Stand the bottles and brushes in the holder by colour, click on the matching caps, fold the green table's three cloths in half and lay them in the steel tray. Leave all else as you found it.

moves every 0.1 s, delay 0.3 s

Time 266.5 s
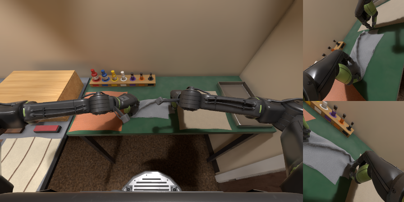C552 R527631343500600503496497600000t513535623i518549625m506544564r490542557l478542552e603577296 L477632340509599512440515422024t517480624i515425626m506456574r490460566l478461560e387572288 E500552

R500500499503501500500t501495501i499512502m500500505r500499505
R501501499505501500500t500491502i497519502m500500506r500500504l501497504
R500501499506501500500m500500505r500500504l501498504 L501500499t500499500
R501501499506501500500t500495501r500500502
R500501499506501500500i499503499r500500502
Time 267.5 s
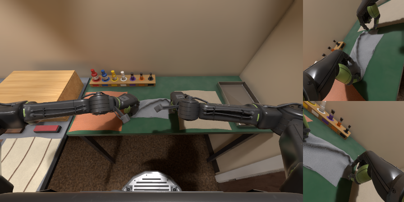C552 R526632343500598518498482598011t514528624i516565625m506544574r490540566l479539559e603580294 L477632339509599512440515422024t516480624i515425626m506456574r490460566l478461560e387572288 E500552

hold
Lt499501500
Lt499501499
hold
R501502499
R501504499t500501500
R500503500 Lt499501500
R500502500
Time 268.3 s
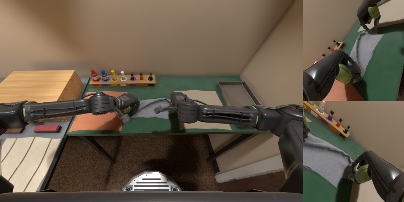C552 R526632343500598520499480598011t515528624i515565625m506544574r490540566l478539559e603581294 L477632339509599512440515421024t515480624i515425626m506456574r490460566l478461560e387572288 E500552

hold
R501500498
R501499497
R500499495 Lt499501501
R500499493e501498500
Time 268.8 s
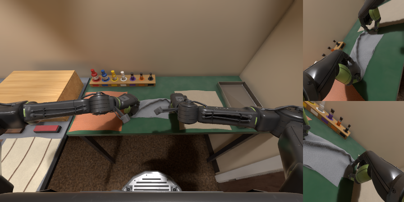C552 R527634343500598520499480598010t515529624i515565625m506544574r490540566l478539559e603582293 L477632339509599512440515421025t515480624i515425626m506456574r490460566l478461560e387572288 E500552

R501500491
R501499491
R501499490
R501499491t500499500 Lt500502500
R501500492
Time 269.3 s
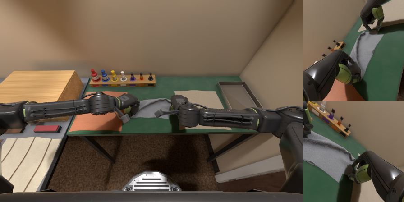C552 R527634340500598520499480598010t515530624i515565625m506544574r490540566l478539559e603582293 L477632339509599512440515422025t515480625i515425626m506456574r490460566l478461560e387572288 E500552

R501500494
R500499496
R500499497
hold
hold
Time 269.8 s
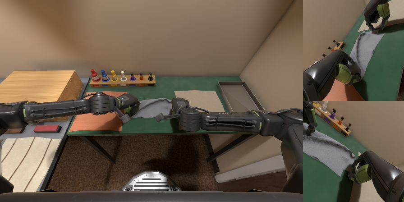C552 R527634336500598520499480598010t515529624i515565625m506544574r490540566l478539559e604583291 L477632339509599512440515422025t515481624i515425626m506456574r490460566l478461560e387572288 E500552

R500494500t500497500i500503500
R500490499t500483500i500514500
R500488498499497500500t500485500
R500488497498494500500t500490500
R500489496498492500500t500497500
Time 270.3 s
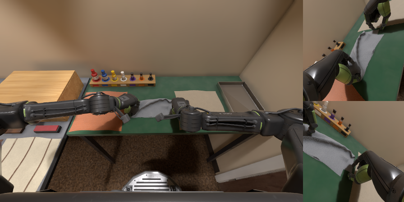C552 R527633336500598520499480598013t515527624i515567625m506544574r490540566l478539559e604583291 L477632339509599512440515422025t515481624i515425626m506456574r490460566l478461560e387572288 E500552

R500490495498491499500
R499490495497490499500e508485499
R499490495497490499500
R500491495497490499500
R500491495497490500500
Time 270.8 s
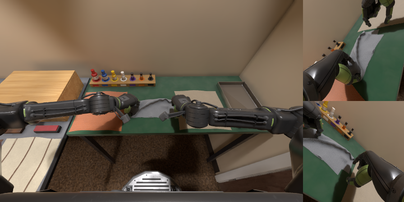C552 R527627334498599517486483598032t515514624i515579625m506544574r490540566l478539559e608578290 L477632340509599512440515422025t515481624i515425626m506456574r490460566l478461560e387572288 E500552

R499490495497491500500
R499491495497491499500
R499491496497491499500
R500492496498493500500
R500494497499495500500
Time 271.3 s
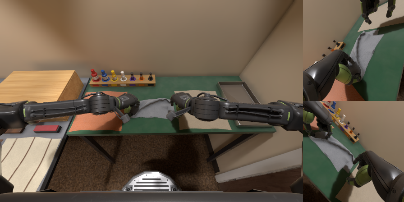C552 R527622331497599511468489594032t515514624i515579625m506544574r490540566l478539559e612571289 L477632340509599512440515422025t515481624i515425626m506456574r490460566l478461560e387572288 E500552

R500496498499496500500 Lt499502500
R500497499499498500500
hold
hold
L498500498t500497500i500506500
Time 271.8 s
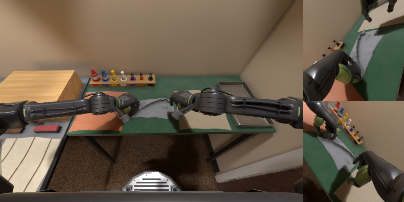C552 R527619330497600507457492590032t515514624i515579625m506544574r490540566l478539559e614567287 L477632340509599512440515422025t515481624i515425626m506456574r490460566l478461560e387572288 E500552

L497501496t500496500
L497501495t500496500i500506500
L497501496t500497500i500506499
L497501496t500497501i500506500
L497500496i500506500
L498500496t500498500i500505500
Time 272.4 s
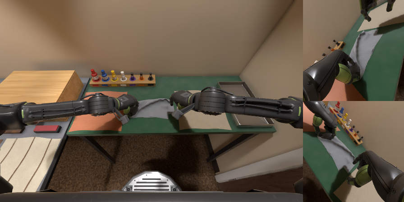C552 R527619330497600507457493590032t515514624i515579625m506544574r490540566l478539559e614567287 L476632338509599512440515422017t515476624i515431626m506456574r490460566l478461560e386572287 E500552

L498500497t500497500i501506500
L498500496t500497500i501506500
L498500496i501505500
L498500497t500498501i501506500
L498499497t500498501i501506500
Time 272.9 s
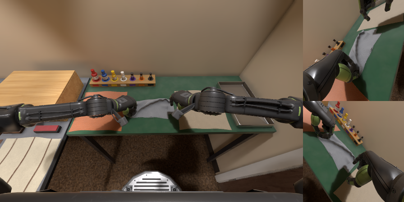C552 R527619330497600507457493590032t515514624i515579625m506544574r490540566l478539559e614567287 L475633337509599512440515421006t515469624i515439626m506456574r490460566l478461560e385572286 E500552

Lt500498501i501506500
Lt500496500i501506498
Lt499495500i500506498
Lt499494500
Lt500499500
